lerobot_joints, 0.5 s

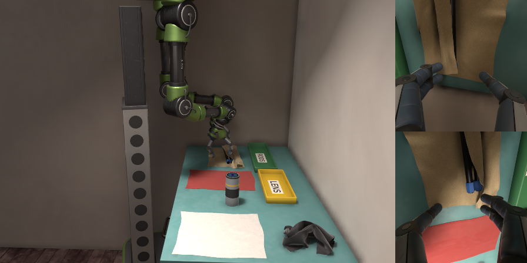R joints -33 -8 91 21 -102 49, 323 -40 865, 20 -5 -98, 95 -25 20, 71, tips 0 -45 145, 12 44 147, -12 44 146. L joints -8 -6 89 -4 -114 -7, 374 183 864, 14 -4 -99, -96 25 -15, 67, tips 0 43 146, 12 -42 147, -12 -42 146. Torso joints 812. Base. Camera -136 -1674 1491, 19 94 -28, 98 -20 -1
{"right_j1.pos": -33.3, "right_j2.pos": -8.5, "right_j3.pos": 91.4, "right_j4.pos": 21.2, "right_j5.pos": -101.7, "right_j6.pos": 49.0, "right_grip.pos": 57, "right_thumb_x.pos": 0.0, "right_thumb_y.pos": -44.7, "right_thumb_z.pos": 145.3, "right_index_x.pos": 11.5, "right_index_y.pos": 43.7, "right_index_z.pos": 146.6, "right_middle_x.pos": -11.5, "right_middle_y.pos": 43.8, "right_middle_z.pos": 146.3, "left_j1.pos": -8.3, "left_j2.pos": -6.1, "left_j3.pos": 88.7, "left_j4.pos": -3.9, "left_j5.pos": -113.9, "left_j6.pos": -7.1, "left_grip.pos": 53, "left_thumb_x.pos": 0.0, "left_thumb_y.pos": 42.6, "left_thumb_z.pos": 145.8, "left_index_x.pos": 11.5, "left_index_y.pos": -41.7, "left_index_z.pos": 146.6, "left_middle_x.pos": -11.5, "left_middle_y.pos": -42.3, "left_middle_z.pos": 146.5, "t1.pos": 812.1, "forward.pos": 0.0, "left.pos": 0.0, "turn_left.pos": 0.0}

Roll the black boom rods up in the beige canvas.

{"right_j1.pos": -25.2, "right_j2.pos": -9.6, "right_j3.pos": 93.1, "right_j4.pos": 14.4, "right_j5.pos": -100.6, "right_j6.pos": 40.5, "right_grip.pos": 57, "right_thumb_x.pos": 0.0, "right_thumb_y.pos": -44.1, "right_thumb_z.pos": 145.3, "right_index_x.pos": 11.5, "right_index_y.pos": 43.9, "right_index_z.pos": 146.6, "right_middle_x.pos": -11.5, "right_middle_y.pos": 44.1, "right_middle_z.pos": 146.3, "left_j1.pos": -8.1, "left_j2.pos": 1.6, "left_j3.pos": 80.6, "left_j4.pos": -3.9, "left_j5.pos": -111.8, "left_j6.pos": -7.1, "left_grip.pos": 54, "left_thumb_x.pos": 0.0, "left_thumb_y.pos": 41.9, "left_thumb_z.pos": 146.5, "left_index_x.pos": 11.5, "left_index_y.pos": -41.3, "left_index_z.pos": 146.4, "left_middle_x.pos": -11.5, "left_middle_y.pos": -43.3, "left_middle_z.pos": 146.3, "t1.pos": 812.1, "forward.pos": 0.0, "left.pos": -0.2, "turn_left.pos": 0.0}
